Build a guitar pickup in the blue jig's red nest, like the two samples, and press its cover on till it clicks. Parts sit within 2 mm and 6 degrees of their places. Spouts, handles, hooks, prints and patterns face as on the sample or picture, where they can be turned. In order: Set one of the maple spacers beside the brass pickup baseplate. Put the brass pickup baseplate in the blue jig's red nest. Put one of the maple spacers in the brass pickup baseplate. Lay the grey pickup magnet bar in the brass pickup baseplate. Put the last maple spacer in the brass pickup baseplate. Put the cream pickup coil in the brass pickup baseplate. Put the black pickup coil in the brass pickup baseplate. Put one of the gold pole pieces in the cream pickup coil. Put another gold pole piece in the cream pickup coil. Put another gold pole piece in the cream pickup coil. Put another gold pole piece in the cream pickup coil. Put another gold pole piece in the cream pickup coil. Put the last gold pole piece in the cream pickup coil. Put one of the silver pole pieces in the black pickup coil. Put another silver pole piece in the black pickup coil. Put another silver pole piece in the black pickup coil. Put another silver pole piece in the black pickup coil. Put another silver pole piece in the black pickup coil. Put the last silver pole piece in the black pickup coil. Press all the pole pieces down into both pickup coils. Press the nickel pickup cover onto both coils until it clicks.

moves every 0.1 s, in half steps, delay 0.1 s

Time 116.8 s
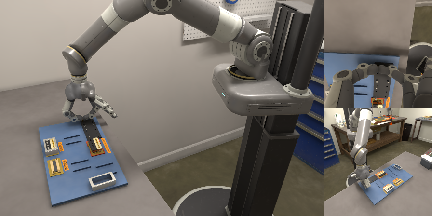C530 R425664504498600499591502542000t500488658i530624658m500509660r470624657e501535479

Rt500511493i500493506m500482489r500493506
Ri500492506m500482488r500492506
Rt500512492i500492506r500492506
R500494500i500492506r500492506
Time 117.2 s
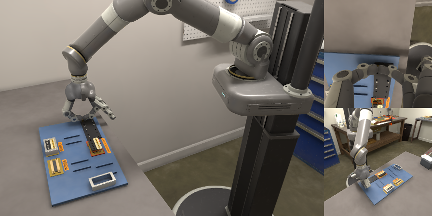C530 R425664504498600499591502542000t500488658i530615665m500509660r470615664e501535479

R500486500i500492505r500492505
R502478500i500492505r500492505
R501474498i500492505m500481488r500492505
R506474490i500492504r500492505
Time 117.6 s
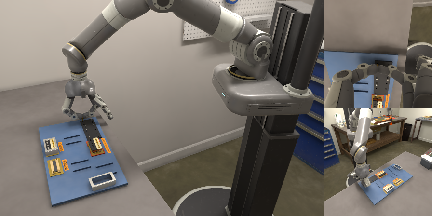C530 R425660504498600499591503542000t500488658i530605672m500509660r470605671e502532478

R515478476r500492504
R528482452
R539484431i500495502r500495502
R552492414500500500500
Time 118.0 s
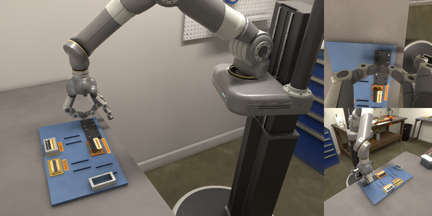C530 R431655494498600499591503542000t500488658i530598675m500509660r470597675e508526473

R556498405e547466456
R555502409498500500500e542472461
R546504424e536482463
R531506448500500500500e525492474
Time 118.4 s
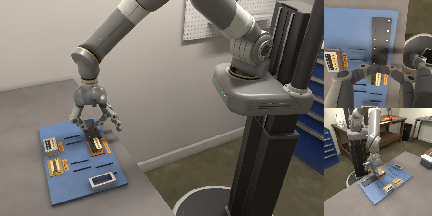C530 R443656475496600498591504542000t500488658i530595676m500509660r470596676e518520463

R519508467500500500500
R509510486
R501510498
R500508500
